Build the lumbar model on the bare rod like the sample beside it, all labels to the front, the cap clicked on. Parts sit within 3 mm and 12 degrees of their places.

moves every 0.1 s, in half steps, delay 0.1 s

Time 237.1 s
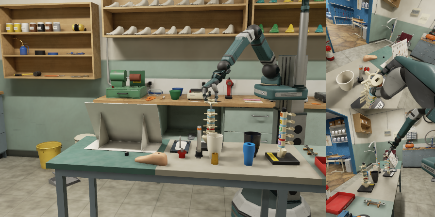C510 R570570679509588453401504488020t516521624i515569626m507544566e648471756

R499530502
R500532500500500500500
R500526500500500500500t499505500
R500514500
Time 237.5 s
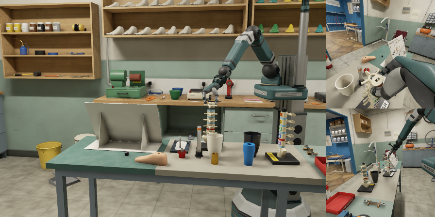C510 R570576679506584446400504495020t515521624i515569626m507544566e646474754

R500506500
hold
Rt501506499
Rt501505499i500496499
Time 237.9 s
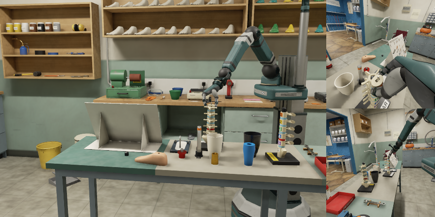C510 R570577679506584445400504495021t514520625i515569626m507544566e645474754

Rt500502500i500499500
Rt500499500i500501500
Rt500496500i500503500
Rt500495500i500505500
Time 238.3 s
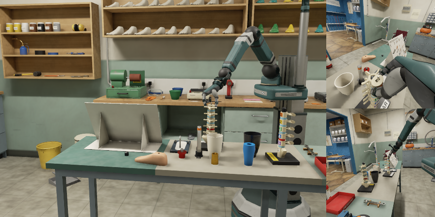C510 R571577679506584446400504495022t514520625i515570626m507544566e645474754

Rt500489500i500512500m500500504
Rt500494500i500510500m500500506
Rt501497500m500500506
Ri500502500m500500505
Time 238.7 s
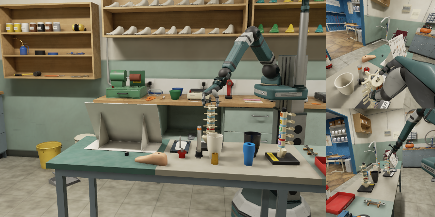C510 R570577679506584446400504495036t514511625i515581626m507544570e645474754

hold
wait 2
R500498500
R500492500
R499482502
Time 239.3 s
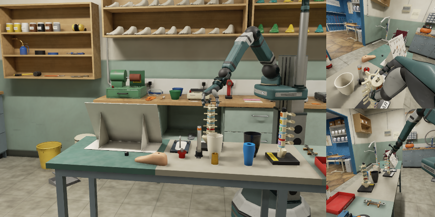C510 R570577679506584446400504495035t515512625i515582626m507544574e645474754

R501466513500502500500
R502452523
R512440532502502501500
R526438532506498500500
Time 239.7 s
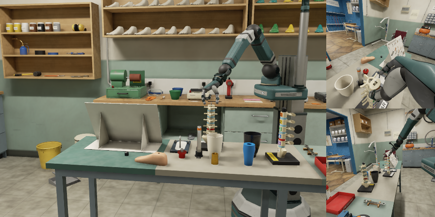C510 R571570681506584445400504496035t515512625i515582626m507544574e648470757

R550450493513484499500
R573466448517472499500
R587482423519464499500
R592490418521462500500
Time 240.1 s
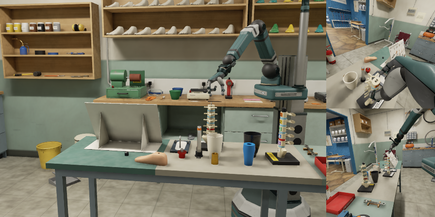C510 R581559681511588453401505485035t515512625i515582626m507544574e656463761

R593494421520460502500
R593498421520458504500
R594498419517458505500
R591498422517458505500
